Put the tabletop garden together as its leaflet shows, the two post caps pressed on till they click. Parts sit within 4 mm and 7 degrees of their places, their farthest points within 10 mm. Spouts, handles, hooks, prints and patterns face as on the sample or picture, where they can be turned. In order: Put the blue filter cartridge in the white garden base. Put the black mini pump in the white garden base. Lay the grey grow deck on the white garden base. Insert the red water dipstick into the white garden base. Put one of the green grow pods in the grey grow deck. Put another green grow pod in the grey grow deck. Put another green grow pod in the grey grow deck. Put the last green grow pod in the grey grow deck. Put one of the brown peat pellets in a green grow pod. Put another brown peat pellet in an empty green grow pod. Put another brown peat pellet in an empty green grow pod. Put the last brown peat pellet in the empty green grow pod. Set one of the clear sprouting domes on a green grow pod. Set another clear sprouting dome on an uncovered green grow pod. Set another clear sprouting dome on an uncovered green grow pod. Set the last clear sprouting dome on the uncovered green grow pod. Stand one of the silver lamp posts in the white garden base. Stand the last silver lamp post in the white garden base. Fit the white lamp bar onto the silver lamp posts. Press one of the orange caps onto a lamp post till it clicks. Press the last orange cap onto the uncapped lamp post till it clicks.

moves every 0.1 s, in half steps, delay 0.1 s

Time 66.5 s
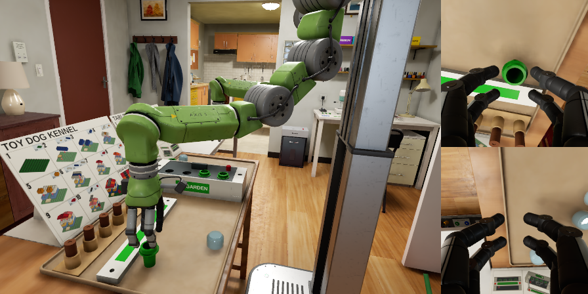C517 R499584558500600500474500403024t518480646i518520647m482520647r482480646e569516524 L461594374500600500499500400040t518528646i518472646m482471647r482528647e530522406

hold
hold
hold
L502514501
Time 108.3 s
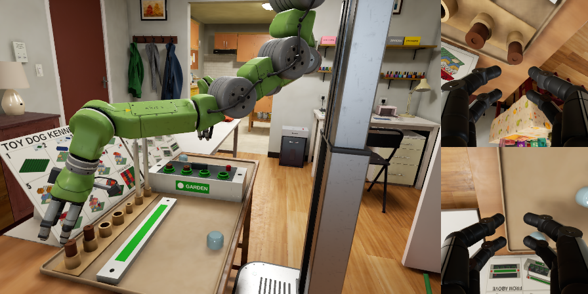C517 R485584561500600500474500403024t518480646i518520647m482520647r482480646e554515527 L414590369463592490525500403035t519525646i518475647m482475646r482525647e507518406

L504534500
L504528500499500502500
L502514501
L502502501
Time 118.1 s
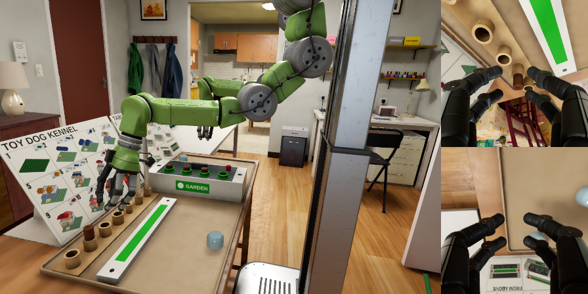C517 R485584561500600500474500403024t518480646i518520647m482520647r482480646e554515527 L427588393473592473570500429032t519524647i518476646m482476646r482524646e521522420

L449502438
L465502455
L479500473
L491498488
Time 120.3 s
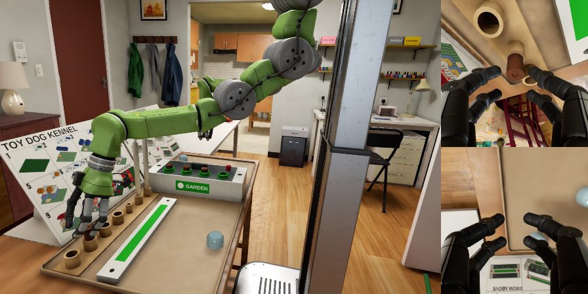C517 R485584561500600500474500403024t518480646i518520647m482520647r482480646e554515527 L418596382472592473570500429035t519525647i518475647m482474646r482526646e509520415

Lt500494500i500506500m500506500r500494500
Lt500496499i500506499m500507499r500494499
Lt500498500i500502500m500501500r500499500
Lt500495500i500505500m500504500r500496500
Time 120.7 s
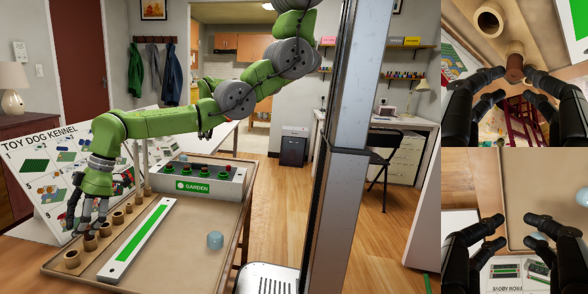C517 R485584561500600500474500403024t518480646i518520647m482520647r482480646e554515527 L418596382472592473570500429022t519519646i518481646m482481646r482519646e509520415

Lt500501500i500499500
Lm500504500r500496500
Lt500497499i500504499r500499500
Lt500492498i500510497m500506498r500495498
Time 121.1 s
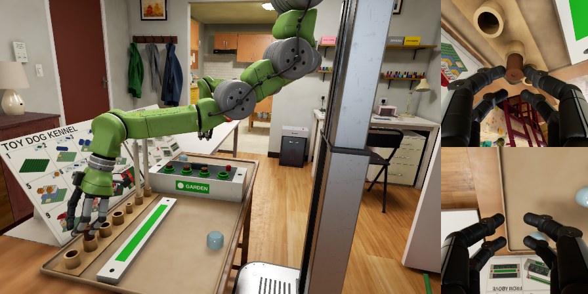C517 R485584561500600500474500403024t518480646i518520647m482520647r482480646e554515527 L418596382472592473570500429023t519519647i518481646m482484646r482516646e509520415

Lt500488497i500514496m500510496r500490496
Li500514495m500510496r500490496
L503496499t500490496i500515495r500492497
L503484499r500497499
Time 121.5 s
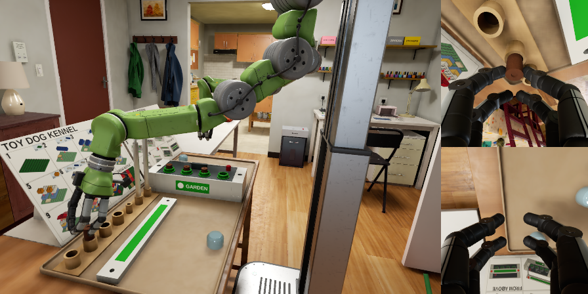C517 R485584561500600500474500403024t518480646i518520647m482520647r482480646e554515527 L418596382472592473570500429018t519516647i518482646m482493643r482507643e510520415

L502470501
L502460501
L503454502
L513458510
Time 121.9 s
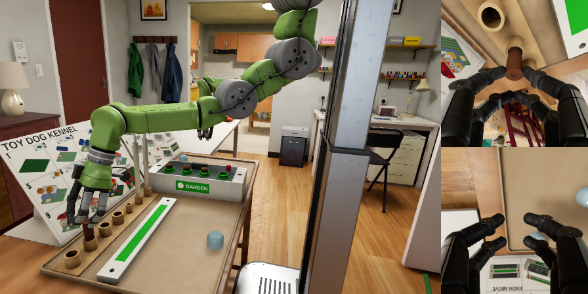C517 R485584561500600500474500403024t518480646i518520647m482520647r482480646e554515527 L419588382472592473570500429018t519516646i518483646m482493643r482507643e511519415

L522464521
L537474532
L549480542e550514519
L563484558e564516523
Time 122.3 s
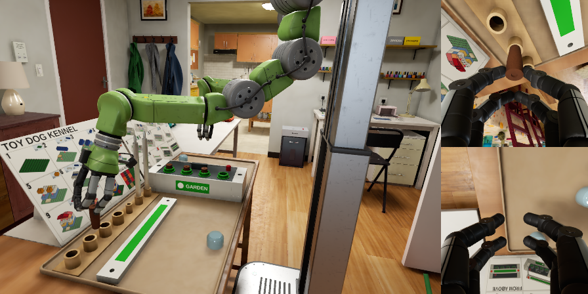C517 R485584561500600500474500403024t518480646i518520647m482520647r482480646e554515527 L424583387472592473570500429018t519516646i518483646m482493643r482507643e520521419

L575484569e575514523
L581486574
L581488574
L580488575
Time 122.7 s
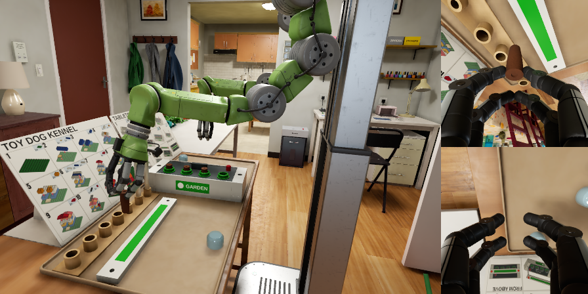C517 R485584561500600500474500403024t518480646i518520647m482520647r482480646e554515527 L440579403472592472570500429018t519516646i518483646m482493643r482507643e538523423

L580488575
L583488575
L581488574
L581488574
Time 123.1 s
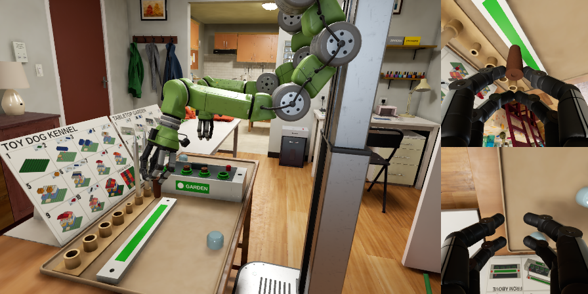C517 R485584561500600500474500403024t518480646i518520647m482520647r482480646e554515527 L460576422472592472570500429018t519516646i518483646m482493643r482507643e553521421

L581488574
L582490576
L580490575
L581488574e501496463
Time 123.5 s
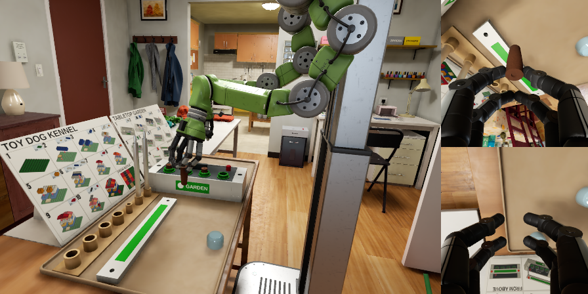C517 R485584561500600500474500403024t518480646i518520647m482520647r482480646e554515527 L478573438472592472570500429018t519516646i518483646m482493643r482507643e560517414

L583490575
L580492575
L577492573
L569500564
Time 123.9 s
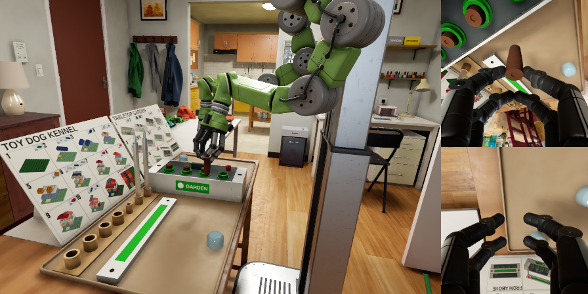C517 R485584561500600500474500403024t518480646i518520647m482520647r482480646e554516527 L493571452471592472570500429018t519516646i518483646m482493643r482507643e556515408

L556508551
L537514532
L520516517501500498500
L509510505
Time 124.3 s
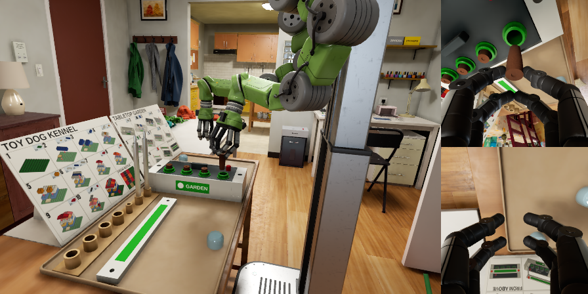C517 R485584561500600500474500403024t518480646i518520647m482520647r482480646e554516527 L503573462472592472570500429018t519516646i518483646m482493643r482507643e552514409

hold
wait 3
L503500499
hold
L501500498
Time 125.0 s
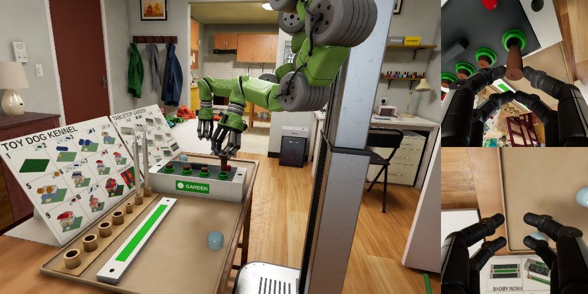C517 R485584561500600500474500403024t518480646i518520647m482520647r482480646e554516527 L503574462472592473570500429018t519516646i518483646m482493643r482507643e552514409

hold
L501500498
hold
L503504499
L502514501
L502526501
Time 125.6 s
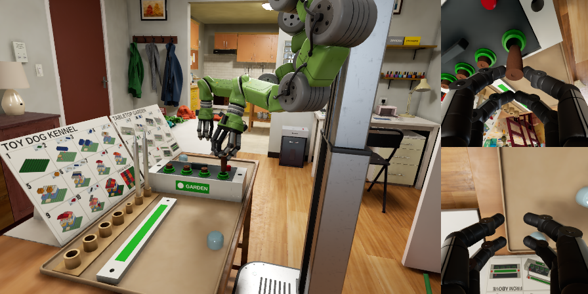C517 R485584561500600500474500403024t518480646i518520647m482520647r482480646e554516527 L503576463472592473570500429018t519516646i518483646m482493643r482507643e552515409

L502536501
L503540499
L503540499
L501532498
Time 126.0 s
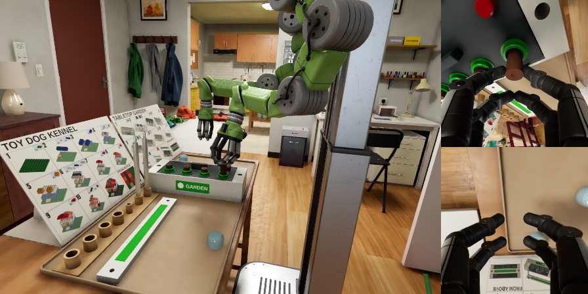C517 R485584561500600500474500403024t518480646i518520647m482520647r482480646e554516527 L503585463472592472570500429018t519516646i518483646m482493643r482507643e551517410

L501522498
L503514499
hold
hold
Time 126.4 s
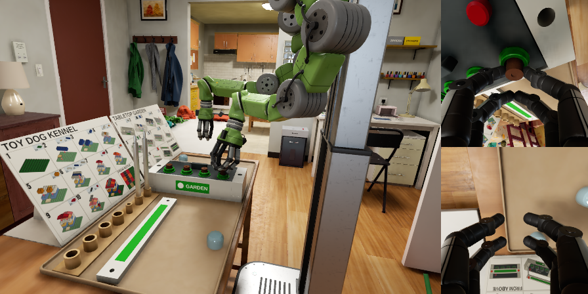C517 R485584561500600500474500403024t518480646i518520647m482520647r482480646e554516527 L503588463472592473570500429018t519516646i518483646m482493643r482507643e551518410

hold
L501498498t500495499i500507498m500501500r500499500
L501496498t500500501i500501500m500501500r500499500
Lt500501500i500499500m500499500r500501500
Lt500501499i500498500m500498500r500502500
Lt500502499i500498500m500497500r500503500
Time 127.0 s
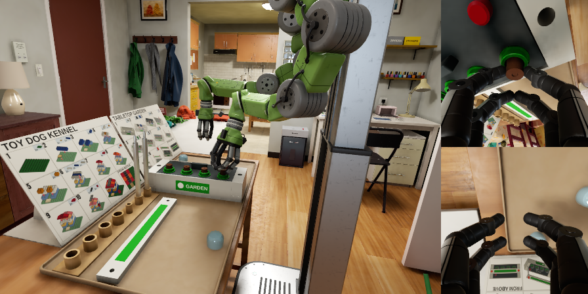C517 R485584561500600500474500403024t518480646i518520647m482520647r482480646e554516527 L503587463472592473570500429021t519518647i518481647m482492643r482508643e551518410

Lt500503500i500497500m500497500r500503500
R501500498t500497500i500503500m500503500r500497500 L503498499t500506500i500494500m500489502r500510502
R491504495t500491500i500509500m500509500r500491500 L503488499t500504500i500496500m500488503r500512503
R479510492t500489500i500511500m500511500r500488500 L498474499500502500500t500503500m500488503r500511503
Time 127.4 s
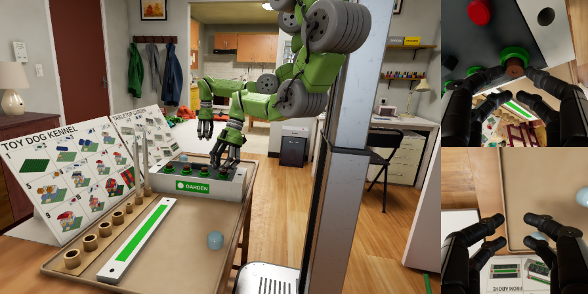C517 R484585561500600500474500403030t518477646i518523647m482523647r482478646e553516527 L503586463472592473570500429031t519523647i518476647m482484645r482516645e551518410

R456522487i500509500 L484458495502508497500r500507502
R437534480 L465446492504516493500m500496501r500504501
R426538475 L442446488506524490500
R424538474 L423452483509530489500m500498500
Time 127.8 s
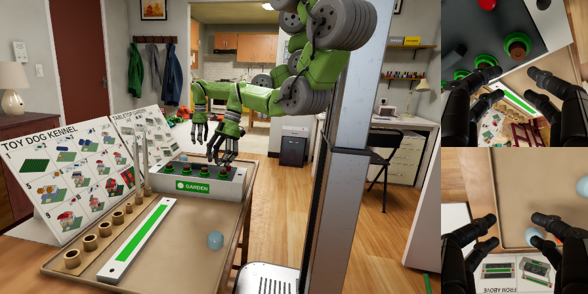C517 R471592557500600500474500403047t518468646i518531647m482531647r482468646e542517530 L496576461474594479561499421032t519524647i518476647m482477647r482523647e554516410

R432534477 L412458479509532489500r500501500
R446526481 L410462475507534488500m500499500
R464516485 L412462464506534487500
R481508493 L418462454504534486500
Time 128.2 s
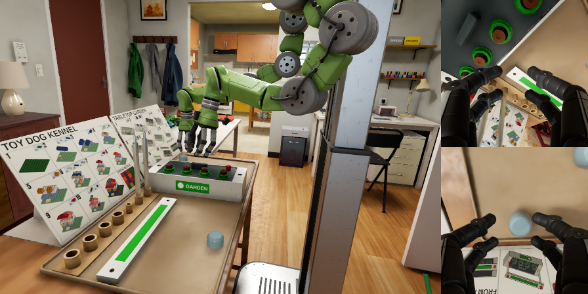C517 R459598553500600500474500403047t518468646i518531647m482531647r482468646e530515531 L476567456480598491540500408032t519524647i518476647m482476647r482524647e552517419

R493504496 L424462444504534486500
L428462437504534486500
L433464433502532485500
L437466431502532485500
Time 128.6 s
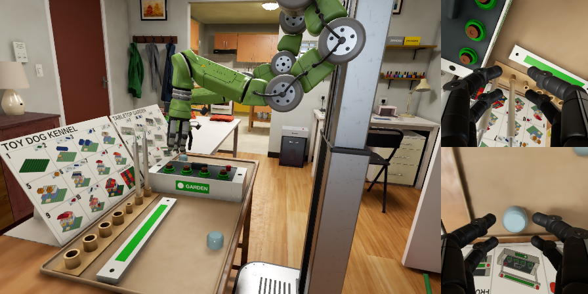C517 R458599553500600500474500403047t518468646i518531647m482531647r482468646e530515531 L460559443491600499515500401032t519524647i518476647m482476647r482524647e538515425

L447470437500528488500
L460474447499522490500
L475482464497516493500
L488488478498510496500
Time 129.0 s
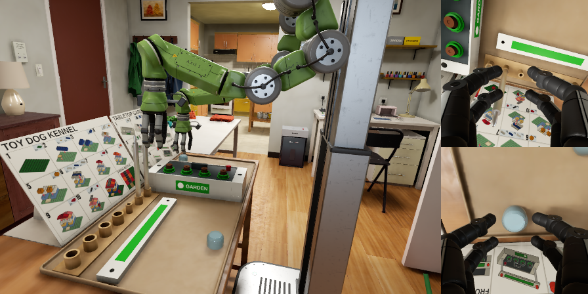C517 R458599553500600500474500403047t518468646i518531647m482531647r482468646e530515531 L450554431499600500497500400032t519524647i518476647m482476647r482524647e526510425

L496494491
L499496497
hold
hold
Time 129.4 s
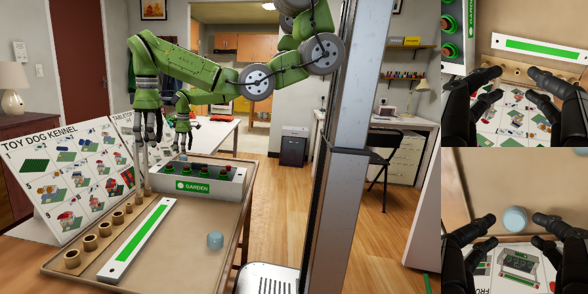C517 R458599553500600500474500403047t518468646i518531647m482531647r482468646e530516531 L449553430500600500496500400032t519524647i518476647m482476647r482524647e524510424

hold
hold
R500508500500502500500
R497520501
R497534501
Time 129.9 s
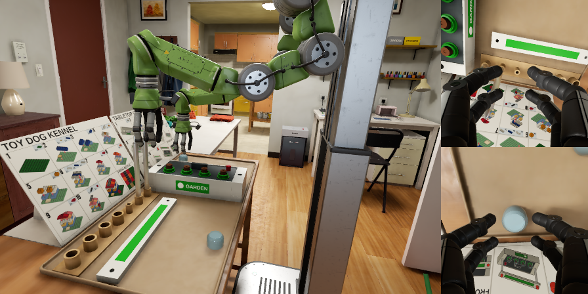C517 R458600553500600500473500404047t518468646i518531647m482531647r482468646e528516531 L449553430500600500496500400032t519524647i518476647m482476647r482524647e524510425

R500540500
R500534500
R500520500
R503508499
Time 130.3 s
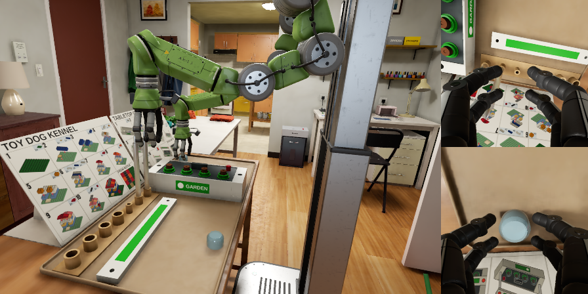C517 R457608553500600500473500404047t518468646i518531647m482531647r482468646e526516532 L449554430500600500496500400032t519524647i518476647m482476647r482524647e524510425

hold
hold
hold
Rt500502500i500497500m500497500r500502500
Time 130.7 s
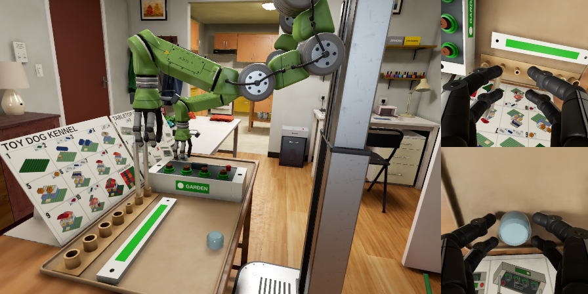C517 R457609553500600500473500404047t518468646i518531647m482531647r482468646e526517532 L449553430500600500496500400032t519524647i518476647m482476647r482524647e524510425

Rt500508500i500491500m500491500r500508500
Rt500512500i500488500m500487500r500512500
Rt500511500i500489500r500512500
Rt500505500i500495500m500494500r500505500
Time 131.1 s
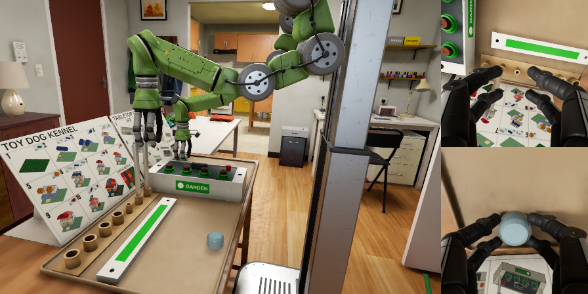C517 R457609553500600500473500404029t519477647i518523647m482522648r482478647e526517532 L449554430500600500496500400032t519524647i518476647m482476647r482524647e524510425

Rt500499499i500500499m500500499
Rt500505498i500493497m500492497r500504498
Rt500509497i500488496m500487496r500510497
R501496498t500511497i500487496m500486495r500511496
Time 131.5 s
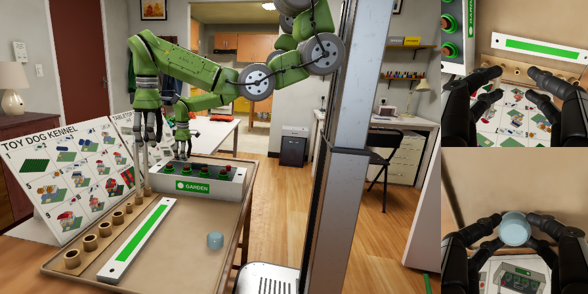C517 R457609553500600500473500404028t519477646i518522646m482521647r482479646e526517532 L449554430500600500496500400032t519524647i518476647m482476647r482524647e524510425

R503482495t500508498i500490498m500490497r500509498
R510468487
R522460464
R535460439t499509498i500489497m500489497r500510497
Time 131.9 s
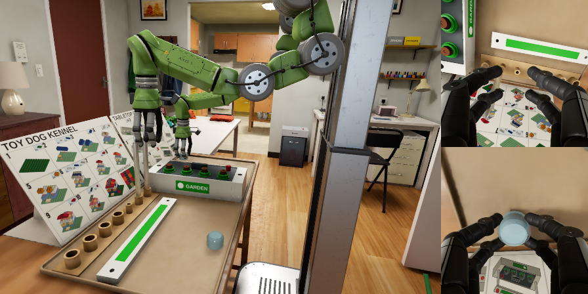C517 R460602547500600500473500404027t519478647i518521647m482520646r482479646e531518529 L449554430500600500496500400032t519524647i518476647m482476647r482524647e524510425

R544460421t499510497i500488496m500488496r500512496
R550462411t500511497i500486496m500486496r500513496
R552464408
R552466405
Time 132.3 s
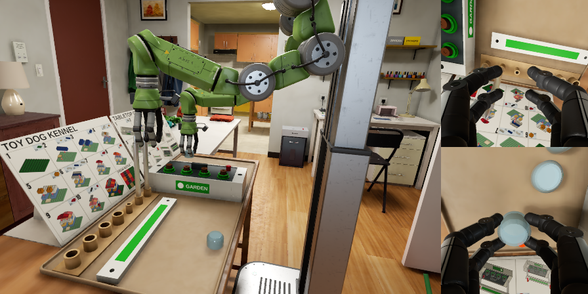C517 R470595531499600501473501404027t519478647i518521647m482520647r482480646e546520521 L449553430500600500496500400032t519524647i518476647m482476647r482524647e524510425

R550466407i500486495
R552466408
R553466406
R553466406
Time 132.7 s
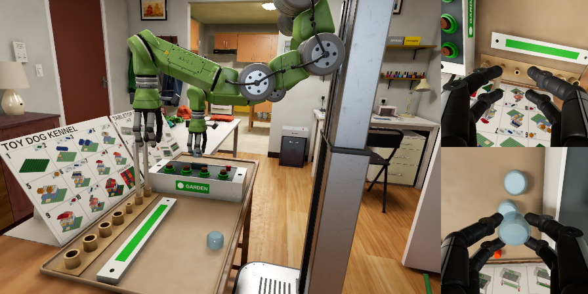C517 R482586508499600501473501404026t519478647i518521647m482520647r482479646e558520517 L449554430500600500496500400032t519524647i518476647m482476647r482524647e524510425

R553466406e532486494 Le500502500
R552468408
R552466405
R553468406
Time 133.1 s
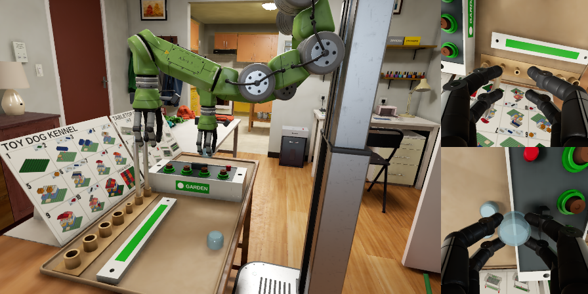C517 R492580490499600501473501404026t519478647i518521647m482520647r482479646e565518516 L449554430500600500496500400032t519524647i518476647m482476647r482524647e524510425

R553472406
R552480408
R545498420
R537516436497498498500
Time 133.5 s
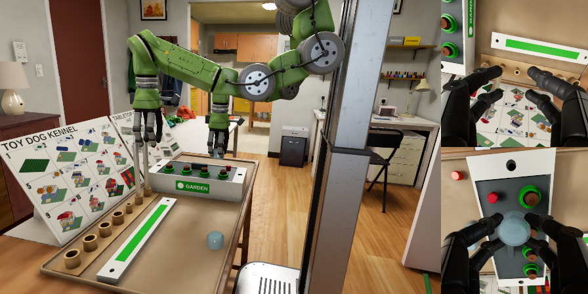C517 R503576471499600501473501404026t519478647i518521647m482520647r482479646e566518515 L449553430500600500496500400032t519524647i518476647m482476647r482524647e524510425

R521524461
R510526483498500499500
R505516496
hold
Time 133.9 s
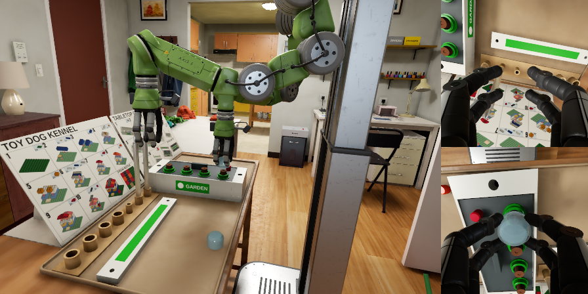C517 R506581465500600500474500404026t519478647i518521647m482520647r482479646e565520514 L449554430500600500496500400032t519524647i518476647m482476647r482524647e524510425

hold
hold
R503508499
R503518499
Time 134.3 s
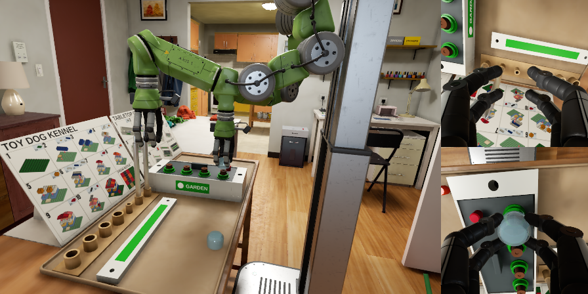C517 R506582465500600500474500404026t519478647i518521647m482520647r482479646e565520514 L449554430500600500496500400032t519524647i518476647m482476647r482524647e524510425

R500518500
R500516500
R502520501
R503524502
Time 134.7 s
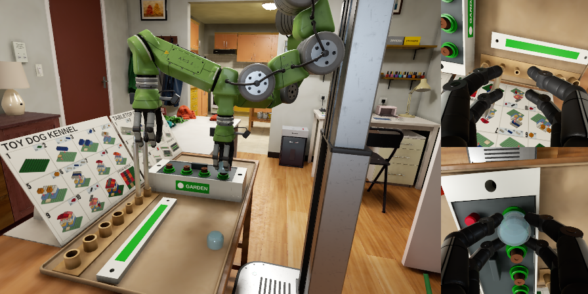C517 R506586465500600500474500404026t519478647i518521647m482520647r482479646e565521514 L449554430500600500496500400032t519524647i518476647m482476647r482524647e524510425

R502524501
R503520499
R504512500
hold
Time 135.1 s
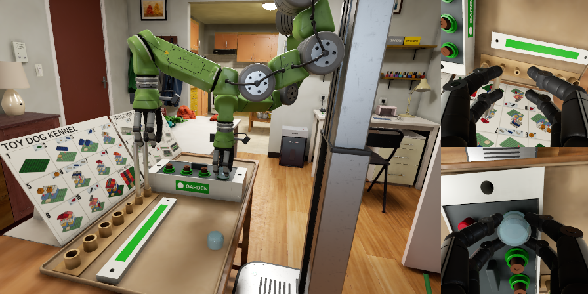C517 R506590465500600500474500404026t519478647i518521647m482520647r482479646e565523514 L449554430500600500496500400032t519524647i518476647m482476647r482524647e524510425

R502500501t499510496i501487495m501487495r501513495
Ri501487495m501487495r501513495
Ri501487496m501487496r501513496
Rt499509498i501488497m501489497r501510497
R502498501t500504499i501494499m501494499r501505499
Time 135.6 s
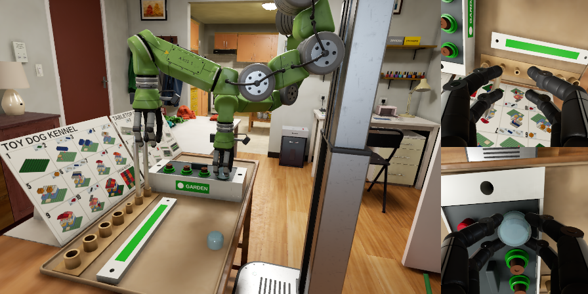C517 R506590465500600500474500404028t519478647i518522647m482521647r482479646e565523514 L449554430500600500496500400032t519524647i518476647m482476647r482524647e524510425

Rt501500500i500499500m500499500r500501500
R502498501t500499500i500501500m500501500r500499500
Rt500499500r500499500
Rt499498499i500502499m500502499r500498499
Rt500497499i500502499m500502499r500497499
Rt500492500i500508500m500509500r500492500
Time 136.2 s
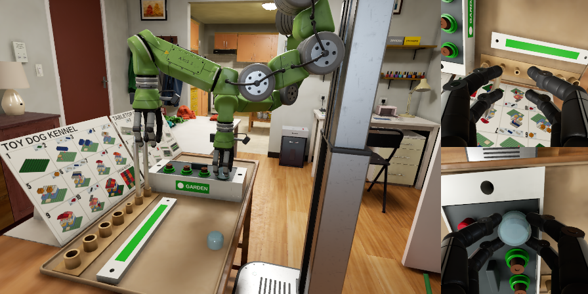C517 R506590465500600500474500404033t519475646i518524646m482523647r482477646e565523514 L449554430500600500496500400032t519524647i518476647m482476647r482524647e524510425

R503492499t500493500i500508500m500509500r500492500
R503482499t500496500i500505500m500506500r500494501
R503468499m500502500
R502452501
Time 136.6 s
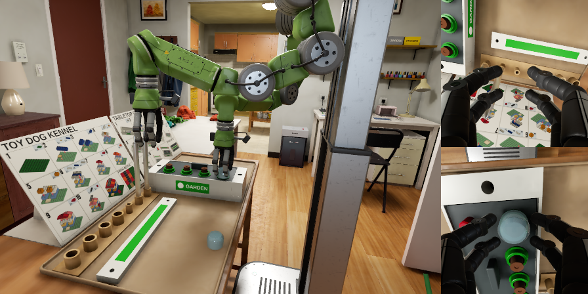C517 R506587465500600500474500404045t519469646i518530646m482531647r482470646e566522514 L449554430500600500496500400032t519524647i518476647m482476647r482524647e524510425

R502448501
R502462501
R502480501
R502492501
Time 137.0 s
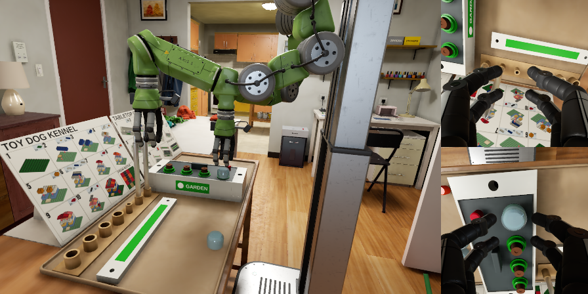C517 R506579465500600500474500404045t519469646i518530646m482531647r482469647e565519514 L449554430500600500496500400032t519524647i518476647m482476647r482524647e524510425

hold
hold
hold
B499505500
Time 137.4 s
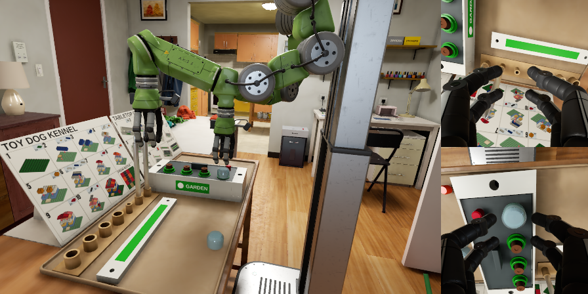C517 R506578465500600500474500404045t519469646i518530646m482531647r482469647e565519514 L449554430500600500496500400032t519524647i518476647m482476647r482524647e524510425

B497514500
B494525500
B491535500
B489544501
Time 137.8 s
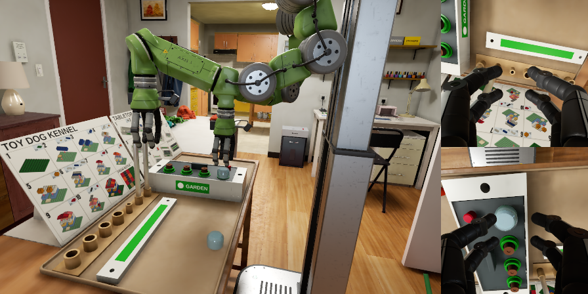C517 R506578453500600499474499404045t519469646i518530646m482531647r482469647e565519504 L449553418500600499496499400032t519524647i518476647m482476647r482524647e524510414

B487550501
B486554501
B486556500
B487555500
